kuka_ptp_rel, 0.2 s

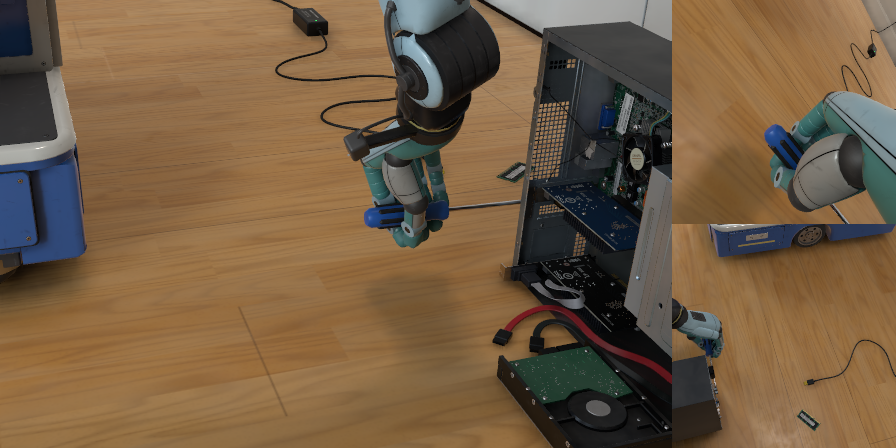R joints -63 92 25 38 49 45 -171, 449 618 72, 8 26 -96, -99 -12 -11, 0, tips 19 55 144, 24 65 148, 5 60 147, -16 64 146, -33 71 131. Camera 1283 236 573, -83 29 -47, 32 95 3

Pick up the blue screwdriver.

PTP_REL {A1 1.76, A2 4.60, A3 -3.39, A4 -3.66, A5 0.76, A6 7.96, A7 0.32}
